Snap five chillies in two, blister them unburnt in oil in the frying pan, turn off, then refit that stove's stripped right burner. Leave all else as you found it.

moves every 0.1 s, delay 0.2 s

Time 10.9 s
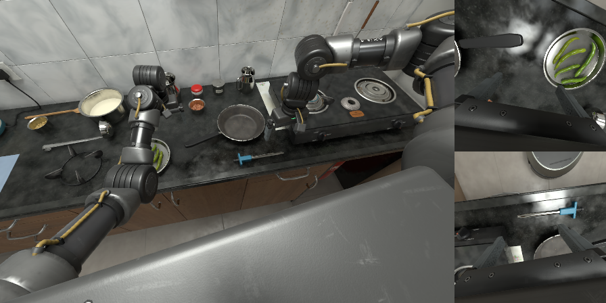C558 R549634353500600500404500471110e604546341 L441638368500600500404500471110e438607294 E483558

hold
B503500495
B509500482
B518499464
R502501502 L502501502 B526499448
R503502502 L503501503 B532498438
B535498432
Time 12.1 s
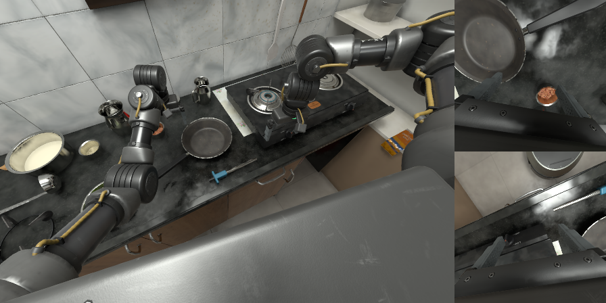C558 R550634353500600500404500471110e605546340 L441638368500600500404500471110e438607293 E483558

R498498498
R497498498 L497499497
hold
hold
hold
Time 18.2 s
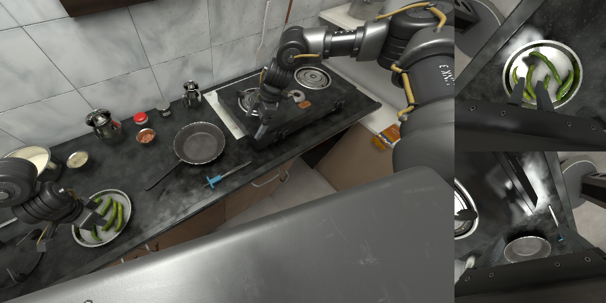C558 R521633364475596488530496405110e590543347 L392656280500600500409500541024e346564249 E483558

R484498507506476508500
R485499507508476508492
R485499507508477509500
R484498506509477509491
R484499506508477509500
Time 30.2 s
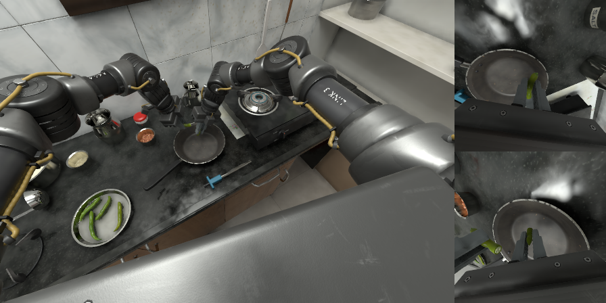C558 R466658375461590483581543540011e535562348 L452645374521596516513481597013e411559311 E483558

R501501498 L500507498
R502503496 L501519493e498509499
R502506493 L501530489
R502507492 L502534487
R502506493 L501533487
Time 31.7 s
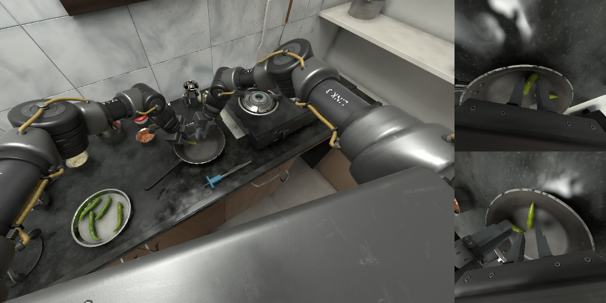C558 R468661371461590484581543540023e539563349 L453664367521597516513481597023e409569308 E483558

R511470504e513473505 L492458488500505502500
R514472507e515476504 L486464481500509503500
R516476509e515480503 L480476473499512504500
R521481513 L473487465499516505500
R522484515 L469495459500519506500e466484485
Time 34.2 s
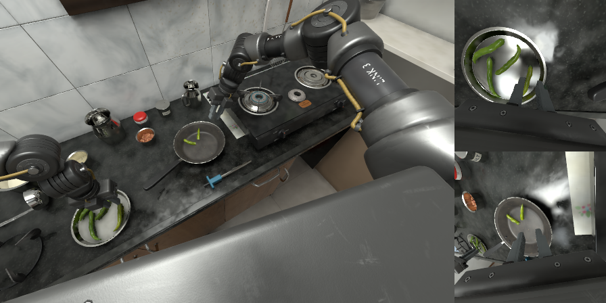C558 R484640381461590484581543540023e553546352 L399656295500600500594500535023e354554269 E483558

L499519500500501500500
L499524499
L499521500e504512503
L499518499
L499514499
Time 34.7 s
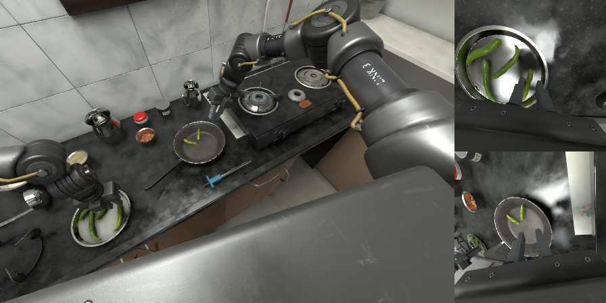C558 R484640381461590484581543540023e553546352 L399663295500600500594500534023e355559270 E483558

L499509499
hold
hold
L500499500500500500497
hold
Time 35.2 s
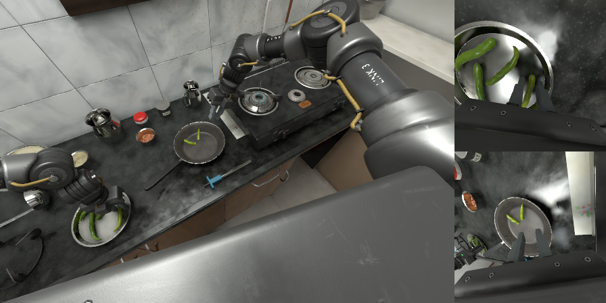C558 R484641381461590484581543540023e553547352 L398669294500600500594500534023e356562270 E483558

hold
L500500500500500500497
hold
L500500500500500500497
hold
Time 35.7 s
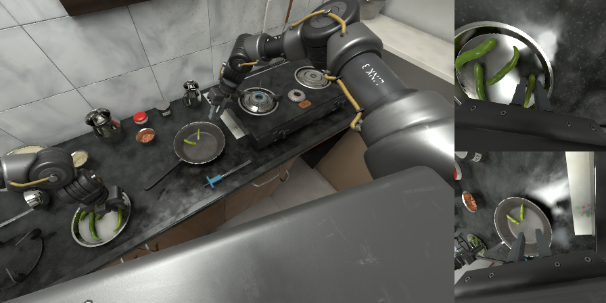C558 R484640381461590484581543540023e553547352 L398668294500600500594500534017e356562270 E483558

L501500500500500500497
hold
L500500500500500500497
hold
hold
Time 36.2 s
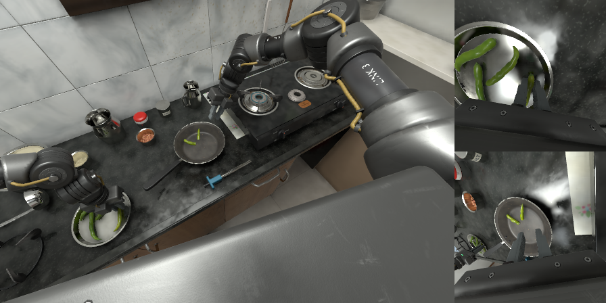C558 R484640381461590484581543540023e553547352 L398669294500600500594500534012e356562270 E483558

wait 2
R497495493496498506500 L501483501500499500500
R494490486492497513507 L503467502500498500500
R494487481489496518500 L506454504501496499500
R495485481489495519513 L509453506500492497500
R495486483490496518500 L515458513500486495500
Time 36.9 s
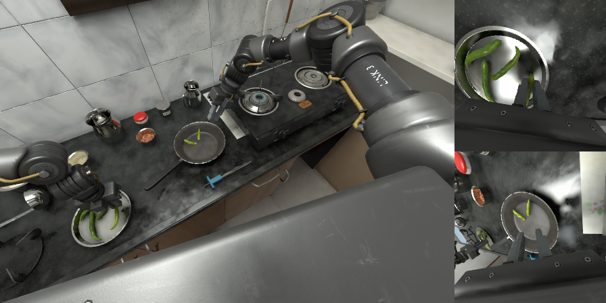C558 R482637376449582474573557538030e560550352 L399658295501600500593499536012e355555269 E483558

R494489487492497514500e514510499 L520469519499480492500e503481505
R496495492495498508500e508509499 L528482526499473489500e505491508
L534490533500466486500e505501510
L539496536500462484500
L540497540500460483500
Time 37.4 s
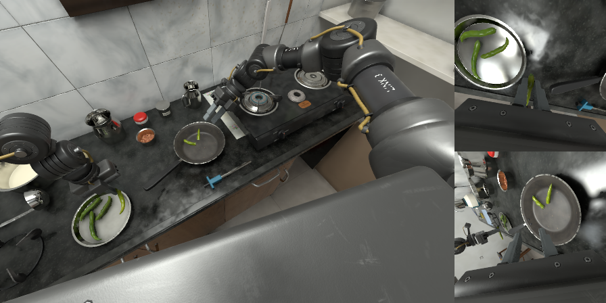C558 R480633370436567463558574533036e567555352 L411643306516599503571487569012e356548272 E483558

L541499539498460483500
L541499540497460482500
L542499541494461481500
L543499541492462479500e515523515
L544498541490464478500e517523516
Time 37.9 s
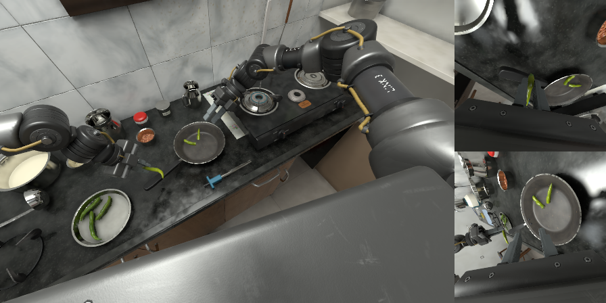C558 R480633370436567463558574533036e566555352 L431643326538591517504480598012e360558278 E483558

L544499542489465477500e518527514
L543501542489468478500e521531514
L541505541491472480500e524530515
L538514538494479486500e529529517
L534521534497487492500
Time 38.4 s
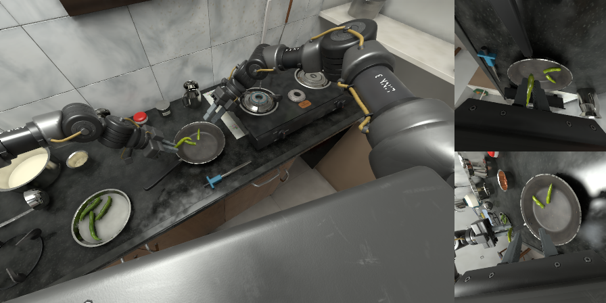C558 R480633370436567463558574533036e566555352 L453643347556577529446508584012e371571286 E483558

L527522526499494497500
L519519519500498499500
L509512510
hold
hold
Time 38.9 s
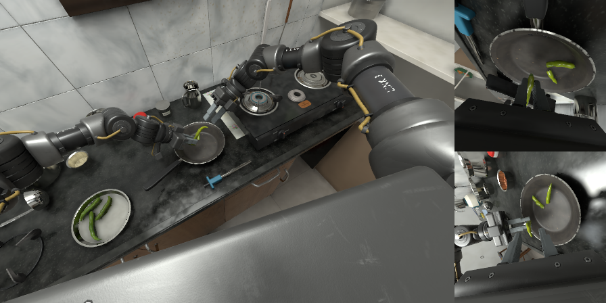C558 R480633370436567463558574533036e566555352 L465652359558574533438515577012e384580293 E483558

hold
hold
R494506495502501500500 L500500500500500500497
R487512490503502500496
R483516487503502500500
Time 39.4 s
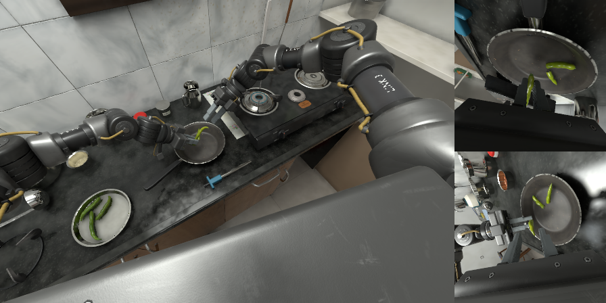C558 R479634370435567464558574534036e566556352 L465652359558574533438515577012e384580293 E483558

R482516489 L500499500500500500497
R485516491501500500496
R488513494500500500500 L500500500
R493508496
hold
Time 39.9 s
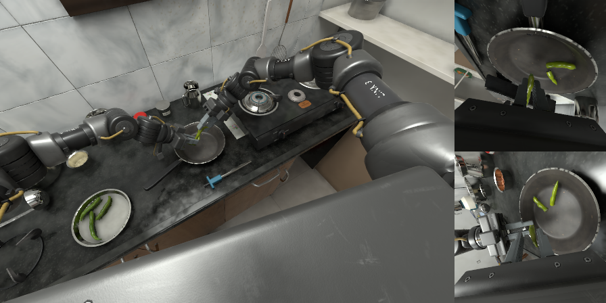C558 R472642365435568466559573535028e562561351 L466652359558574533438515577012e384580293 E483558

R500500500
R500500500500500500496
hold
R500500500500500500496
hold
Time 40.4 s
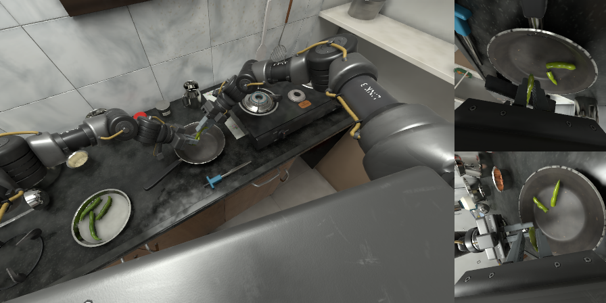C558 R470643365435568466559573535024e561562351 L465652359558574533438515577012e384580293 E483558

R501500500500500500496
hold
R500500500500500500496
hold
R500499499500500500497
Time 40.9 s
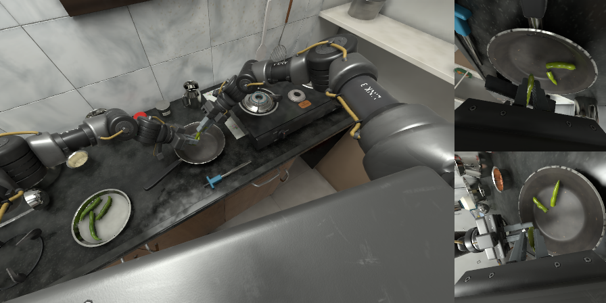C558 R471643365435568466559573535012e561562351 L465652359558574533438515577012e384580293 E483558

R500499499
R500500500
R500502501502500497497 L499501500499500503500
R500504501503500495500 L498501500497500506500
R499505502504500493500 L496501500496500508500
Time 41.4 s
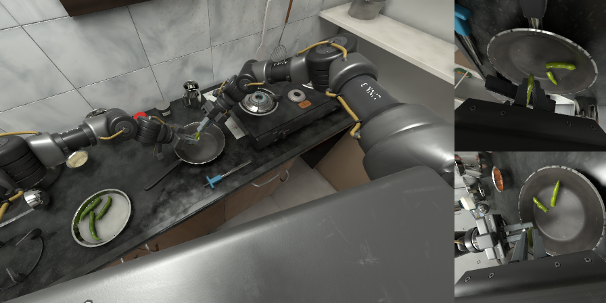C558 R471643365436569467560572535010e561562351 L465652359557575533437514577012e384580294 E483558

R500507502504500492500 L496501500495500509500
R501508503505501491500 L495500500495500509500
R502509503504501491500 L495499500496499508500
R502509503504500491500 L495498501497499507500
R502508502504500492500 L496498501497500506500
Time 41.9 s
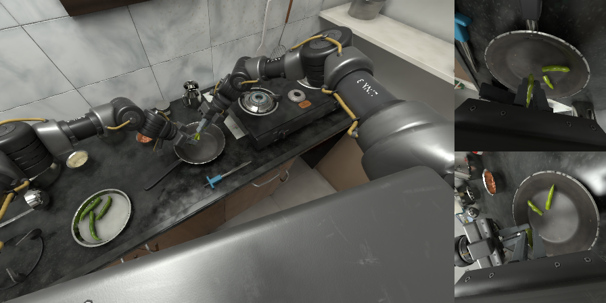C558 R470645366444578473568562539011e555558352 L463653359546585527435511575012e390575299 E483558

R501508502504500493500 L496498501497500505500
R501508501503500494500 L497497500498500505500
R500507501502500495500 L498497500498500504500
R499506501502500495500 L498498501498500504500
R499506501502499495500 L499498501498500504500
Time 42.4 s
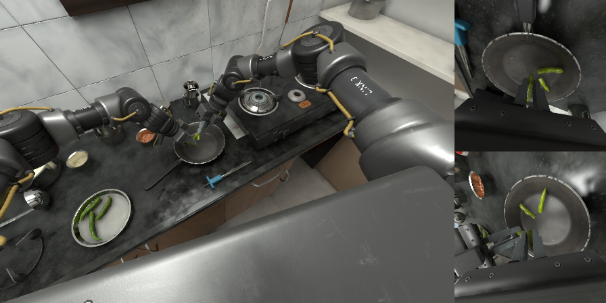C558 R471648367452585477574553542010e550556352 L462653360537590522434509574012e395571303 E483558

R499506501503499495500 L499497501498500504500
R499507501503500495500 L499497500498500504500
R498507502503500496500 L499496500497500504500
R498509502503500495500 L498495500497501505500
R498510503503500495500 L498494501497501505500
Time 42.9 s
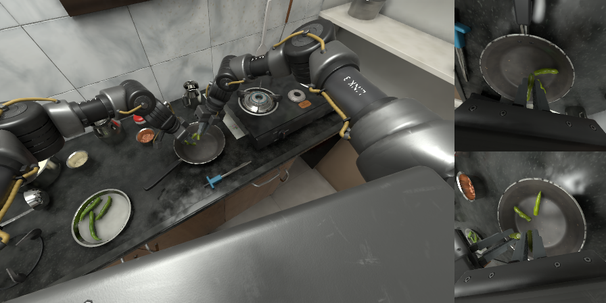C558 R471651368459589481578545544010e545555351 L460652360529594518433507573012e399567305 E483558

R497511503502500496500 L499492501498501504500
R496511503502500497500 L499490502498500503500
R497510502 L500489502
R498509503501500498500 L500491501499500501500
L500494501
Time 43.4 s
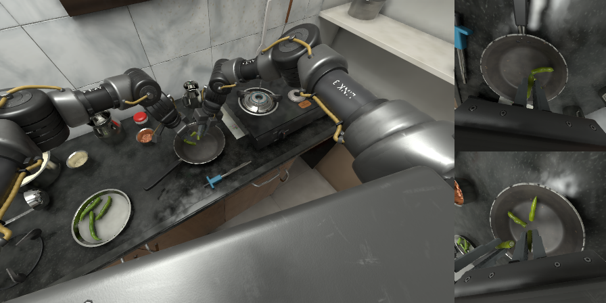C558 R470656370465592484580538546010e539558350 L459648361523596514432505574012e404562308 E483558

hold
hold
R500500500
hold
R500502499 L499506500e500499500
R500505497 L497517501
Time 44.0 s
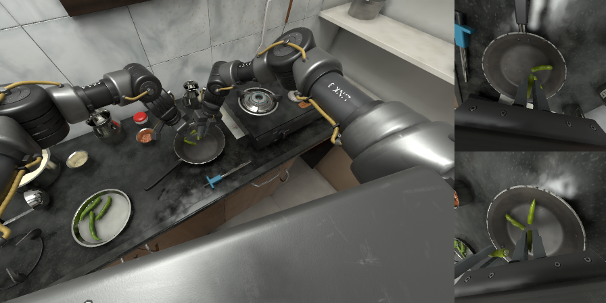C558 R469658371466593484581537546010e537559349 L459646361522597514432505574012e404561308 E483558

R500507496 L495528502
R500508496 L494534503
R500508496 L494533503
R500506496 L495528502
R500503497500500500513 L497519501501500500511
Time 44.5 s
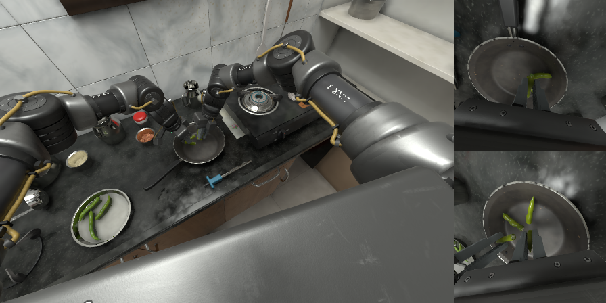C558 R469660369466593484581537546010e537560349 L456659362522597514432505574012e407568308 E483558

hold
hold
hold
hold
hold
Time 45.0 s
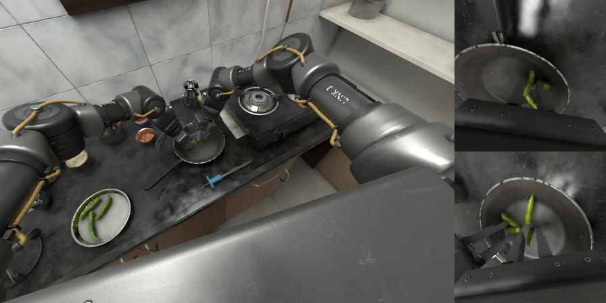C558 R469661368466593484581537546023e537561349 L456664363522596514432504574023e407571307 E483558

R500500500
hold
hold
hold
hold
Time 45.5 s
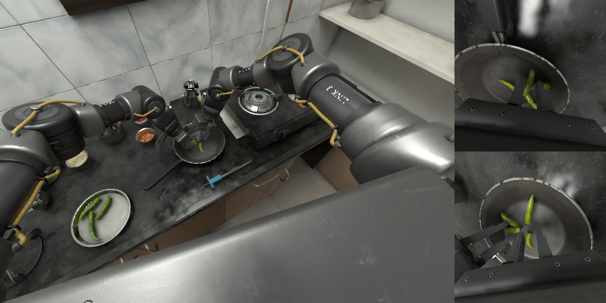C558 R469661368466593484581537546023e537561349 L456664363522596514432504574023e407571307 E483558

R503489501 L498485498
R506478503 L496470496
R509469504 L493459493499499500500
R510469503 L490459488498498501500
R513471507 L483464483498496501500e475475494
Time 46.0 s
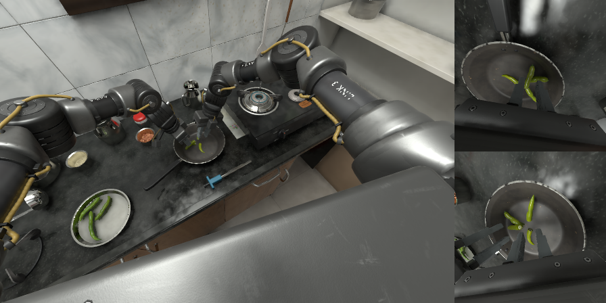C558 R472654369466593484581537546023e541556350 L454654361522596514432505573023e402566307 E483558

R517476510 L476475476498494502500e469480489
R521482513 L469488469496493502500
R523485514 L465495463495492502500
R522487514 L462499462496491503500
R519490512e512489502 L461500460496491503500
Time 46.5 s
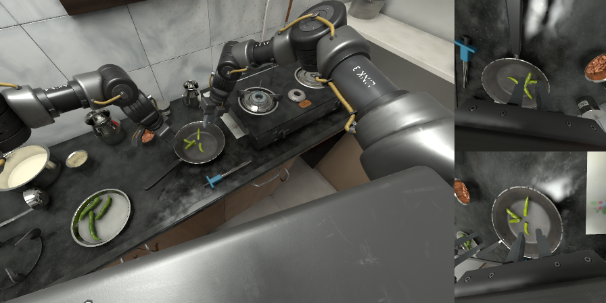C558 R480643375466593484581537546023e549547352 L442643348518598512425506566023e387557301 E483558

R512495506 L461500460495491503500
L461500459495490503500
L461501460496490503500
L461501461496491503500e470494471
L461501460496491503500e473485472
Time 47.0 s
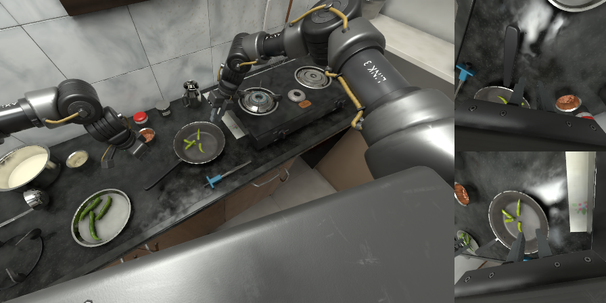C558 R486640378466593484581537546023e553544352 L422643328511599508414505551023e369557287 E483558

L462500460496491504500e474484471
L462500461497491504500e476490470
L461502460497491504500
L462506462497492503500
L465512463497493502500
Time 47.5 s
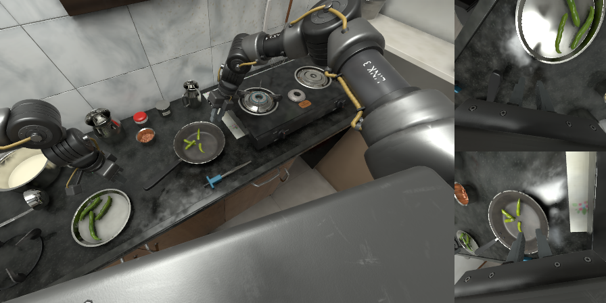C558 R486640378466593484581537546023e552544352 L402643308504600503407502537023e355552271 E483558

R500500500 L468522466498495502500
L471527470499497501500
L477525477499498501500
L484518484
L492510492
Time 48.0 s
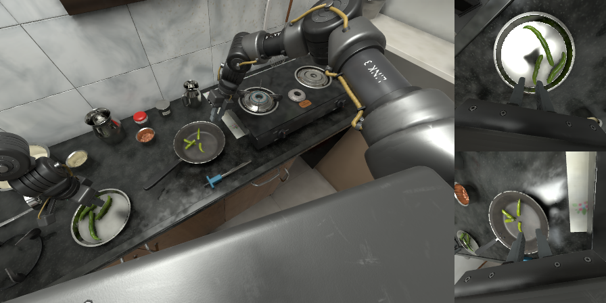C558 R486640378466593484581537546023e553544352 L386653292501600500404501529023e347557254 E483558

hold
hold
hold
hold
L499510499500501500500
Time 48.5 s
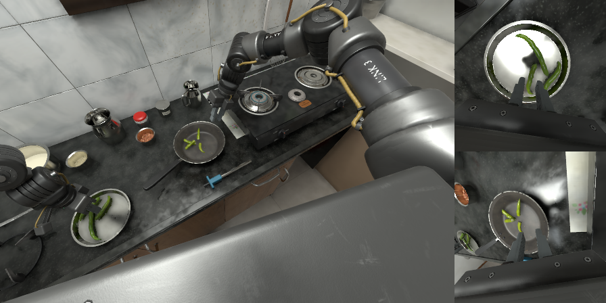C558 R486640378466593484581537546023e553544352 L384656290501600500404501528023e346559251 E483558

L498520498500502500500e502508502
L499524498
L499521499500501500500
L499518498500501500500
L499513498500502500500
